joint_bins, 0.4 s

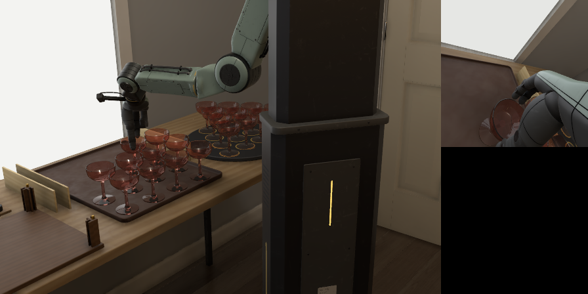R joints -51 16 72 -33 -69 63, 515 386 899, 0 0 -100, 99 -10 0, 90, tips 20 3 149, 31 112 150, 8 112 150, -13 48 79. Torso joints 839. Camera -1223 453 1509, 92 -19 -35, -21 -98 -3

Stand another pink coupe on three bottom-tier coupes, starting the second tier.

128 129 123 127 131 130 173 128 132 128 128 124 128 128 123 128 128 129 128 128
